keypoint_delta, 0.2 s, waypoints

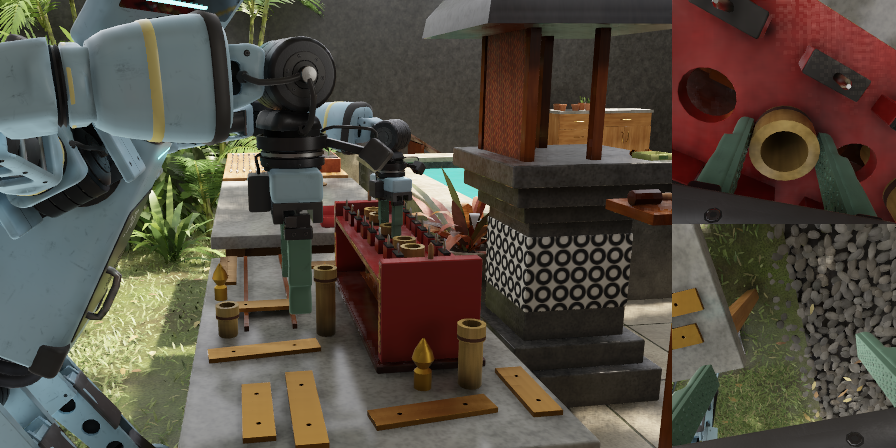R -44 203 645, 0 100 0, 14 0 -99, 110. L 118 326 1414, 0 100 -1, 39 -1 -92, 48. Base. Camera 506, 0 22 98, 100 1 0

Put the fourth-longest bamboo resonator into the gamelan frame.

R500500500 L500501500505500489495500512 B500500500
